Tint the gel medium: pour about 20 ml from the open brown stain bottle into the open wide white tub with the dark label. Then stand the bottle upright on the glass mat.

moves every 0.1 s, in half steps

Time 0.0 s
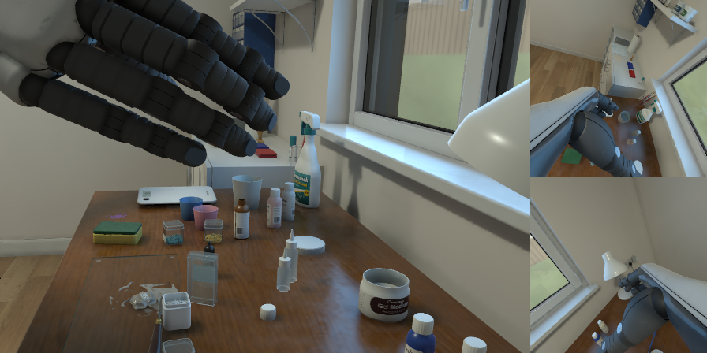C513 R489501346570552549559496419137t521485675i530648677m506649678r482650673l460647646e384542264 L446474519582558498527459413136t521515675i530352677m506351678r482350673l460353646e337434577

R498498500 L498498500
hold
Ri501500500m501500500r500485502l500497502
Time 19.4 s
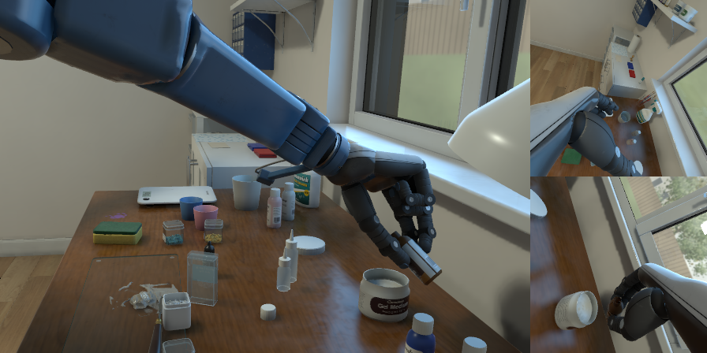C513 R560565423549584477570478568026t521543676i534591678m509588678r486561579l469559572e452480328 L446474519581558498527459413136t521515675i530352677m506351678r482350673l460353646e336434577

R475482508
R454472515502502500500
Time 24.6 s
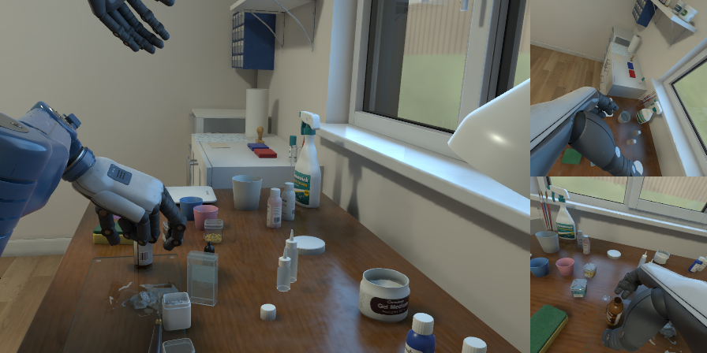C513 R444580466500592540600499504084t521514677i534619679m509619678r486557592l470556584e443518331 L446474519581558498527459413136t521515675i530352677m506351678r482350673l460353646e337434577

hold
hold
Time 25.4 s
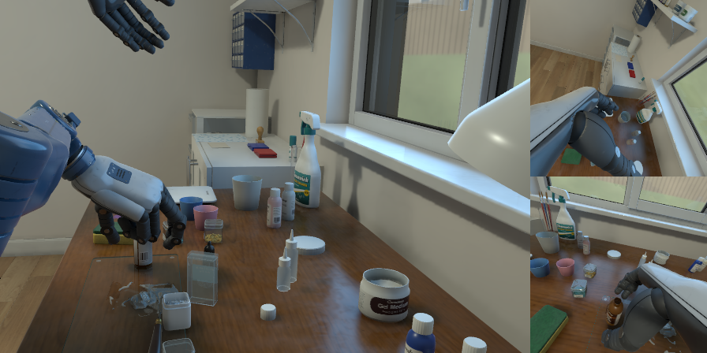C513 R444580466500592540600499504085t521513677i534620679m509619678r486557593l469556584e443517331 L446474519581558498527459413136t521515675i530352677m506351678r482350673l460353646e337434577

R499460486
R499444480498500502500
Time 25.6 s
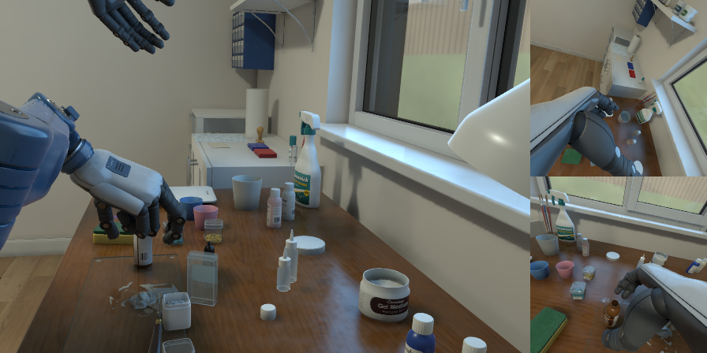C513 R444577465500591540600498504085t521513677i534620679m509619678r486557593l469556584e444515330 L446474519581558498527459413136t521515675i530352677m506351678r482350673l460353646e337434577

R502430475499498504500e511458477
R505420470498498509500e514444472
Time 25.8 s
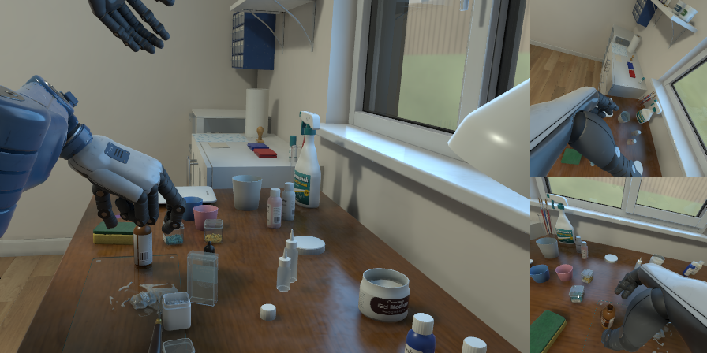C513 R445568462499592540600500504085t521513677i534620679m509619678r486557593l469556584e445511327 L446474519582558498527459413136t521515675i530352677m506351678r482350673l460353646e337434577

R507418466493500514500
R507430470493500514500
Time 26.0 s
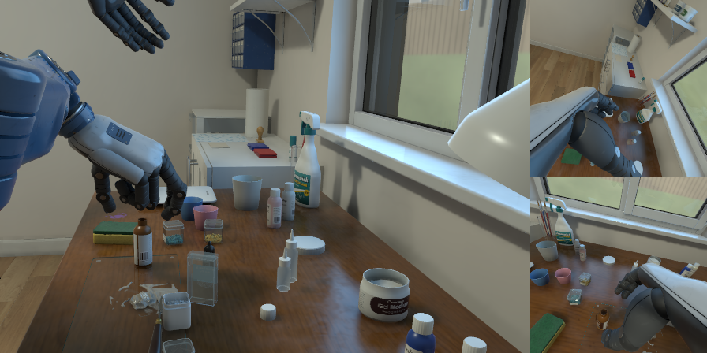C513 R445560458495592538600504504085t521513677i534620679m509619678r486557593l469556584e447505324 L446474519582558498527459413136t521515675i530352677m506351678r482350673l460353646e337434577

R507452478496500509500
R505474485
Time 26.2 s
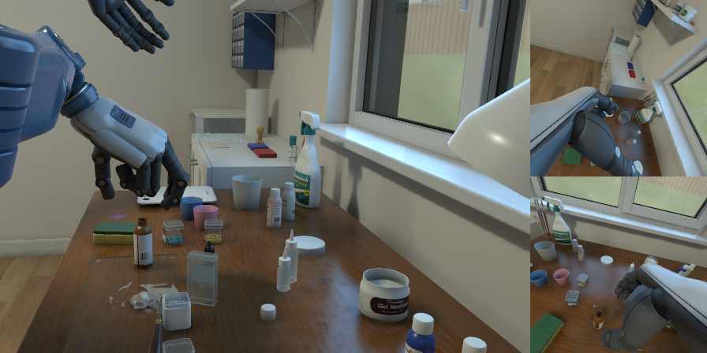C513 R446555456492593537600507503085t521513677i534620679m509619678r486557593l469556584e447501322 L446474519582558498527459413136t521515675i530352677m506351678r482350673l460353646e337434577

R500488492498498502500
hold
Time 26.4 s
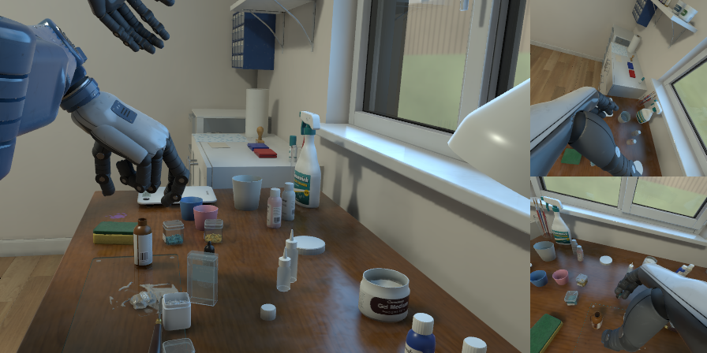C513 R446553455491593536600508503085t521513677i534620679m509619678r486557593l469556584e447500321 L446474519581558498527459413136t521515675i530352677m506351678r482350673l460353646e337434577

R500498498500500500500
R500498498
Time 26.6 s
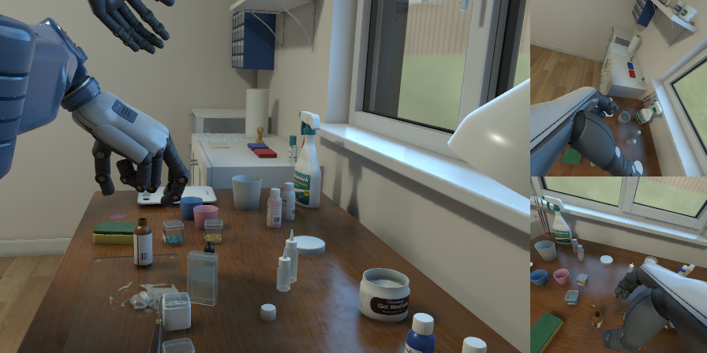C513 R446553455490593536600509504085t521513677i534620679m509619678r486557593l469556584e447500321 L446474519581558498527459413136t521515675i530352677m506351678r482350673l460353646e337434577

hold
hold
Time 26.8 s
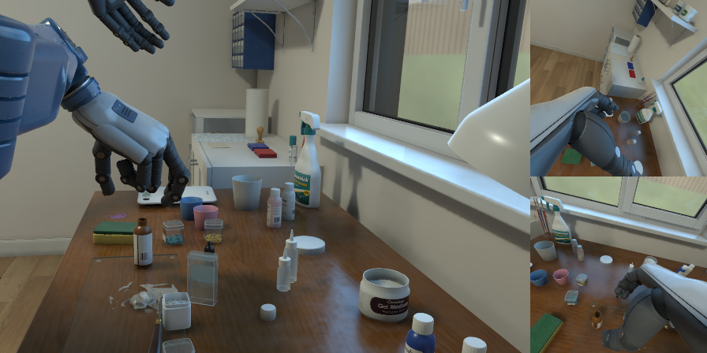C513 R446553455490593536600509504085t521513677i534620679m509619678r486557593l469556584e447500321 L446474519581558498527459413136t521515675i530352677m506351678r482350673l460353646e337434577

hold
hold
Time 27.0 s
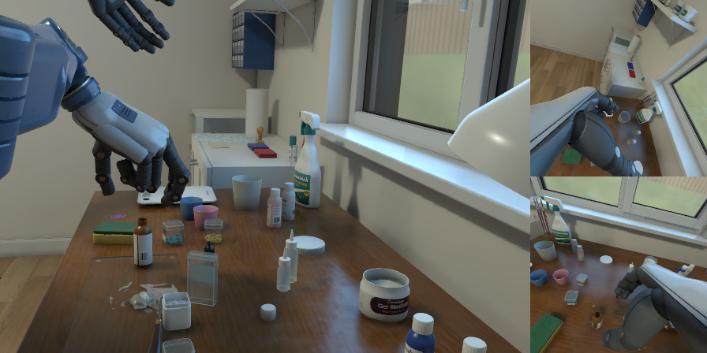C513 R446553455490593536600509504085t521513677i534620679m509619678r486557593l469556584e447500321 L446474519581558498527459413136t521515675i530352677m506351678r482350673l460353646e337434577

hold
hold
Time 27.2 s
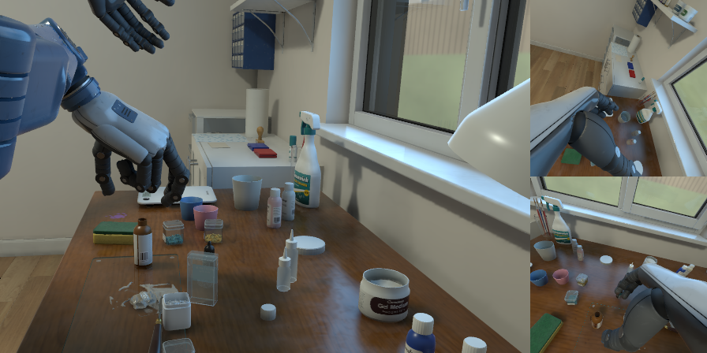C513 R446553455490593536600509504085t521513677i534620679m509619678r486557593l469556584e447500321 L446474519581558498527459413136t521515675i530352677m506351678r482350673l460353646e337434577

hold
hold
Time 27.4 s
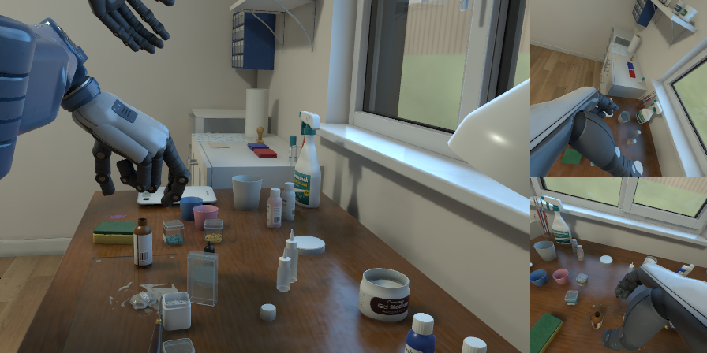C513 R446553455490593536600509504085t521513677i534620679m509619678r486557593l469556584e447500321 L446474519581558498527459413136t521515675i530352677m506351678r482350673l460353646e337434577

hold
hold
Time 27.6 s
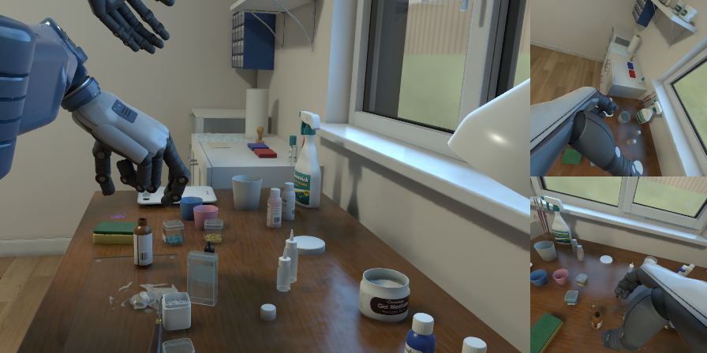C513 R446553455490593536600509504085t521513677i534620679m509619678r486557593l469556584e447500321 L446474519581558498527459413136t521515675i530352677m506351678r482350673l460353646e337434577

hold
